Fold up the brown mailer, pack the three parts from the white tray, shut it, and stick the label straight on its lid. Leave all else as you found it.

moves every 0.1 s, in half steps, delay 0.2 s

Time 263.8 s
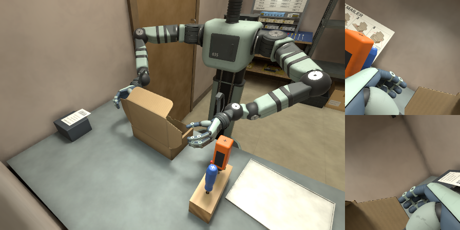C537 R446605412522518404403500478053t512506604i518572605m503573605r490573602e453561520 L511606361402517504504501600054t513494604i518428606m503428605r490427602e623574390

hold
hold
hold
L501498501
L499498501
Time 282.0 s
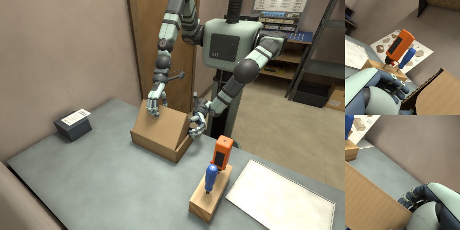C537 R486609399517596480445492417048t512508605i517568605m504570605r489570602e508509470 L513620382420504440440500580028t512482604i517441605m503442605r489441602e568569407

L518500519505508493500
Ri500498500r500499500 L519500518505510493500
R503506503496500501500t500505500i500499500 L519502518505510493500
R504518507484496509500t500503500 L519500521503510494500
R506532513474494516500m500498500 L522500518503512492500
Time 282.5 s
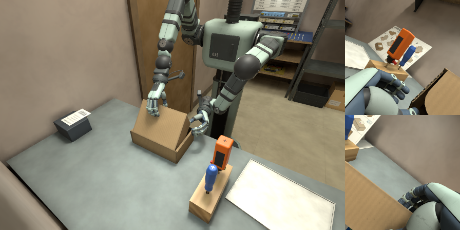C537 R486609399517596479445492417046t512509605i518567606m504569605r489570602e508509470 L517621386416510446446500584026t512480604i517441605m503442605r489441602e567564406

R508538517469496520500t500502500i500501500 L532496506506516486500
R511540517469498520500 L543490493509520481500
R511540517469500520500t498502500e473552470 L549486482511524476500
R509538516471500518500t498502500m499500500e463560471 L549484477510524475500
R508536515472502517500m500499500 L546484477508522476500
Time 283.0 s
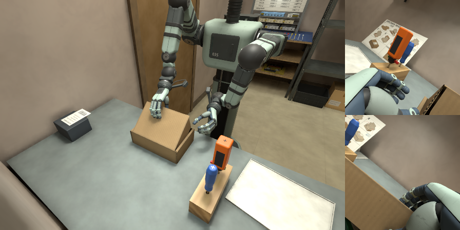C537 R488616402504590456452463420047t514508605i518568606m504569605r489570602e506515465 L525620388411524461460501591026t512480604i517441605m503442605r489441602e569555405

R506534513474502516500 L541486479508522479500
R505524509481500512500t499502500 L528490486505516485500
Rr501500500 L514494495
hold
R497502503
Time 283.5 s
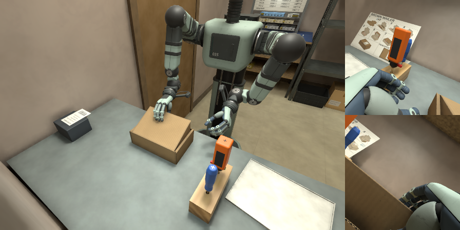C537 R489623404493579439457442430049t513507605i518568606m504570605r489570602e502530458 L534618383412542478476500597026t512480604i517441605m503442605r489441602e591544394

Rt500503500i500499500r499500500
Rt499504500
hold
L503502506
hold
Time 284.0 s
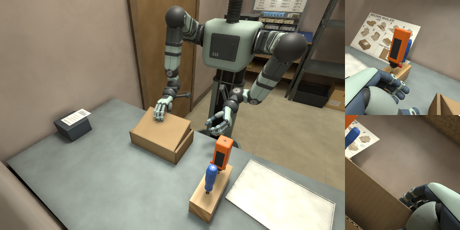C537 R489623404493578438458441431049t513507605i518568606m504570606r489571602e502530457 L535618383412543479476500597026t512480604i517441605m503442605r489441602e592544394

hold
hold
R499498499513500494500 L503498497501512501500e504494502
R500496497526500484500t500502500m500499500 L503494492500522503500e503486503
R501492499532500479500t501500500i500501500m500499500 L503490492500526503500
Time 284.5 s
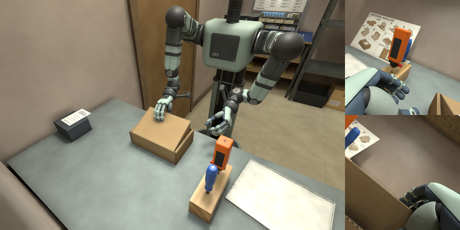C537 R489624404493579439457443430049t513507605i518568606m504570606r489571602e502530457 L535618383412542480478500597026t512480604i517441605m503442605r489441602e590543395

R504492504534500477500t501500500m500499500r500501500 L503492494500526503500
R505492506532500479500t500501500i500502500m500499500 L503492492500526503500
R507496507529500481500t500499500m500500499r500501500 L503492489500526503500
R505500509526498484500t500498500i500503500m500501500r500502500 L502492490500526503500e526490495
R505502509522498485500t500494500i500507500m500505500r500505500 L500492492500526503500e536496492
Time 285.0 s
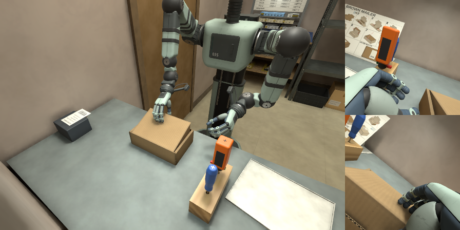C537 R490622405509593465449474418052t513506605i518569606m504573606r489573602e499519465 L535616380408540502502499600026t512480604i517441605m503442605r489441602e593540395

R504506510519500488500t500491500i500511500m500508500r500508500 L502492490500526503500
R505508509516500491500t500489500i500512500m500512500r501509499 L502492490500524503500
R503510506513500494500t500491499i500509499m499512499r501512499 L501492489500526503500
R501512504510500493500t500496499m499509499r501508499 L498492489500526503500
R500514503506500495500i500502500r500505500 L499492490500526503500e517506495
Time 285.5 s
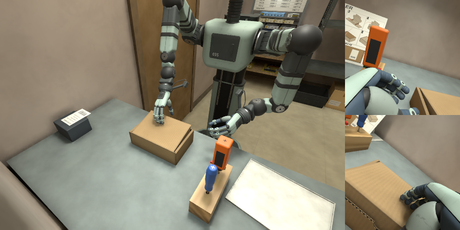C537 R492623407519597482448494415076t513495605i518583606m504585605r490583602e500516468 L535614378410537524526500597026t512480604i517441605m503442605r489441602e600538393

R500512503504500496500m499501500r499498501 L499492490501526501500e529506493
R500510503 L499492490500524503500
R500508503m499498501r500496501 L499492490500522503500
Rm499497501r500495501 L499494496501514501500
R498504504m499496501 L499496501500506500500
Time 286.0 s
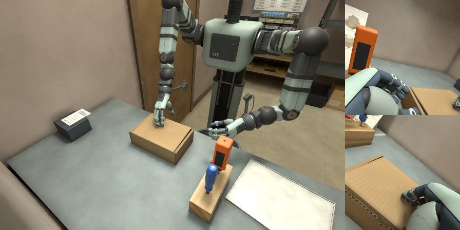C537 R492626407522597487448500415081t513493604i518586605m503591604r490590602e499517467 L535612375418535545548500588026t512480604i517441605m503442605r489441602e605540392

Rm499496501r500495501
Rm499495501
Rm499495501
Rm500494501
Rr499496500 L497496503
Rm500494501
Rm500494501 L497496503
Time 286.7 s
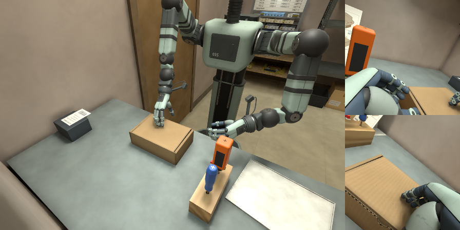C537 R492626407522597486448499414081t513493604i518586605m503588605r490586602e499517467 L535612375420534549552500585026t512480604i517441605m503442605r489441602e605541392

Rr499499501
hold
Rm499495500r500500501
Rt500501501i500501500r500499500 Lt500501500m500499500r500499500
R498486504500500500500t500506501i500498500m500497500r500497500 Lt500504500i500496500m500496500r500496500
R496460504t500509500i500494500m500495500r500493500 Lt500505500i500495500m500495500r500495500
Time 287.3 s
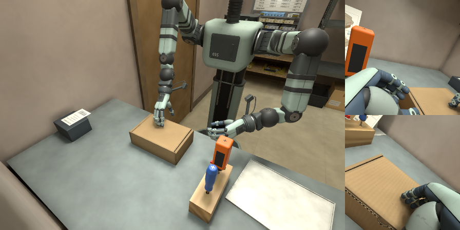C537 R492626407522597486448500415080t513493604i518586605m503584606r489584603e499517467 L535612375420535549552500585026t512480604i517441605m503442605r489441602e605540392

R468452516492506510500t500512500i500492500m500493500r500491500
R431470534486512523500t500510500i500493499m500491500r500490500
R405490541479514530500t499510500i500493499m500490500r500489500 L498498504492504497500
R395504542476514530500t499511500i500492500m500489500r500489500 L490498504481512491500
R395512542479516530500t500511500i500490500m500489500r500489500 L483498505468518483500
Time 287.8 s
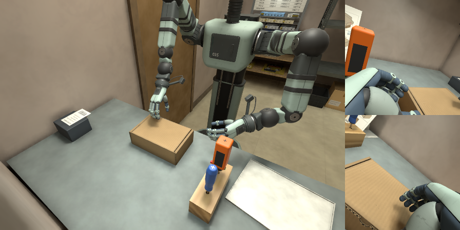C537 R484619411513597481445491417059t513505605i518577606m503576605r489574603e499512472 L535611375420534549552500585035t512484604i518437605m503437606r489436602e605540392

R398512542480516532500t500509500i500489500m500490500r500495500 L481498506460522480500
R398508542482514533500t500503500i500489500m500495500r500495499 L484498506456526478500
R396506543480510532500t500503500i500495500m500496500 L484496509454526477500
R395508545480504529500t500500499i500499500m500499500e466568480 L483496508454524477500
R389510547478500526500t501507498i500497499m500497499r500499500e475592466 L483498508456526478500
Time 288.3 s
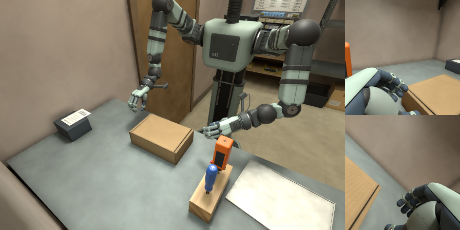C537 R455621420481591462442459430030t512518605i518562606m503560606r489562602e487520473 L532612375436560548567515572036t512484604i518437605m503437606r489436602e597534395

R389510544476496522500t500501500i500498500m500499500 L481500509456526478500
R391510540478494520500t500503500i500497500m500498500 L483500508454526477500
R390506543479494519500t500507499i500495499m500498499 L483498511456526478500
R387500552481496518500t500499500i500501500m500501500 L484500512456524478500
R390504546481496518500i500502500 L485500511456524478500
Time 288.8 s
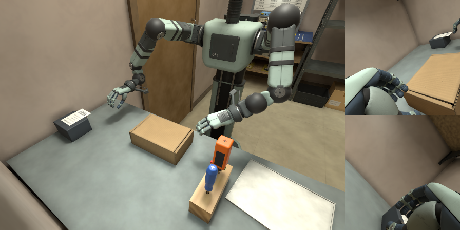C537 R424623431462575446454434441024t513521604i517558605m503558605r489559602e478545467 L527613376461588528586524544036t512484604i518437605m503437606r489436602e584525405

R398514534478496517500 L485500511459524478500
R427512521481498515500 L490500507470518484500
R466502510491500508500 L497500503486508494500
hold
hold
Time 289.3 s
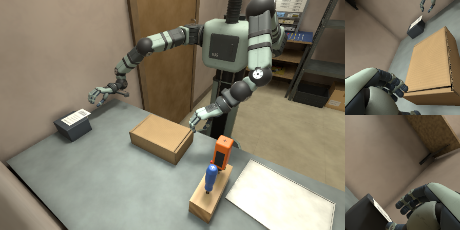C537 R395626441454557432468418453025t513521604i518558605m503559605r489559602e463567484 L523613378482598498597518516036t512484604i518437605m503437606r489436602e572520418

hold
hold
R501500504
R503500503
hold
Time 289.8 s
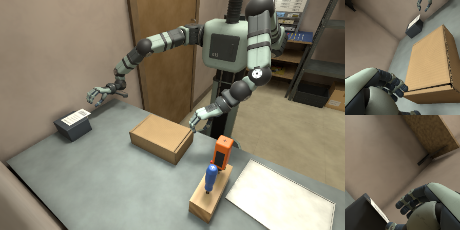C537 R394625440453556432468417454025t513521604i518559605m503559605r489559602e463568484 L524614377483598497597518515036t512484604i518437605m503437606r489436602e571520418

hold
hold
R506496495500498500500 L508500500 B500500498
R510496488 L516500499500498500500 B501499495
R515498481499496501500 L523498495500496500500 B502499491
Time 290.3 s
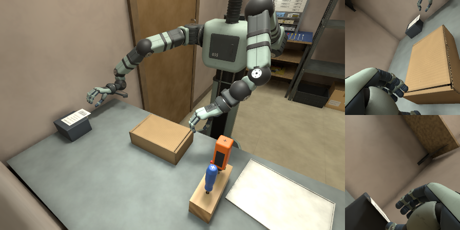C537 R394626440453556432468417454025t513521604i518559605m503559605r489559602e463568485 L524614377483598497597518515036t512484604i518437605m503437606r489436602e571520418

R519498474499494501500 L529498493500494500500 B503499488
R522498468500494500500 L534498493500494500500 B504498485
R526496461500494500500 L541498491500494500500 B504498483
R529498458500492500500 L545500492500492500500 B504498481
R531498455500492500500 L549500493500492500500 B504498479
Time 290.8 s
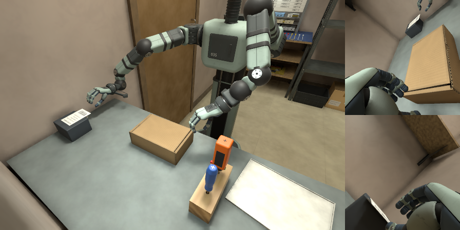C537 R394625440454556431469417454025t513521604i518559605m503559605r489559602e462568485 L524614377483598497597517515036t512484604i518437605m503437606r489436602e569518417

R533496451500492500500 L551498490500492500500 B505497479
R534498452500492500500 L551498490500492500500 B505497478
R533498452500490500500 L550500489500490500500 B505497478
R531498452500492500500 L548500491500492500500 B505498479
R529496456500492500500 L546498492500492500500 B505498480
